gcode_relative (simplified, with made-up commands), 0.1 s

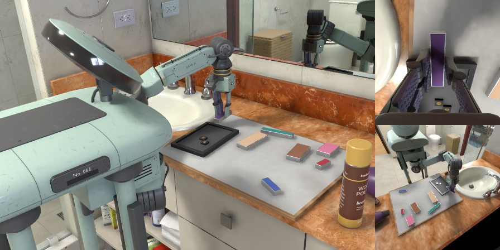R 721 177 75, 1 1 -100, 22 -98 -1, 22. Base. Camera -269 -825 673, 57 71 -42, 76 -65 -6

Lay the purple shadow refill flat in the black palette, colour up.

G91 G1 X-17.5 Y-6.0 Z-3.3 A0.1 B-0.2 C-0.4 S14.6
